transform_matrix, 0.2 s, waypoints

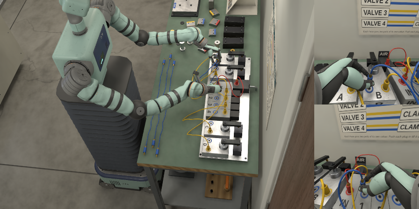R 601 63 94, 12 70 -71, 98 -17 0, 3, tips 13 28 105, 13 50 106, 5 37 55. L 583 226 92, 21 -67 -71, -95 -31 1, 2, tips 13 -30 105, 13 -52 105, 6 -37 55. Base. Camera 687 -1132 1615, -20 56 -80, 98 16 -13
right matrix: 0.127 0.985 0.121 0.601 0.695 -0.175 0.697 0.063 0.707 -0.004 -0.707 0.094; gripper: 0.003; thumb: 0.013 0.028 0.105; index: 0.013 0.050 0.106; middle: 0.005 0.037 0.055
left matrix: 0.221 -0.952 0.212 0.583 -0.675 -0.306 -0.671 0.226 0.704 0.005 -0.711 0.092; gripper: 0.002; thumb: 0.013 -0.030 0.105; index: 0.013 -0.052 0.105; middle: 0.006 -0.037 0.055
base: 0.000 0.000 0.000

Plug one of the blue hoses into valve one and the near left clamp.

right matrix: 0.126 0.985 0.121 0.598 0.695 -0.175 0.697 0.060 0.707 -0.004 -0.707 0.088; gripper: 0.001; thumb: 0.013 0.034 0.103; index: 0.014 0.044 0.104; middle: 0.005 0.038 0.054
left matrix: 0.221 -0.952 0.212 0.583 -0.676 -0.306 -0.671 0.223 0.704 0.005 -0.711 0.089; gripper: 0.000; thumb: 0.014 -0.036 0.103; index: 0.014 -0.048 0.104; middle: 0.006 -0.037 0.056
base: 0.001 0.001 0.000
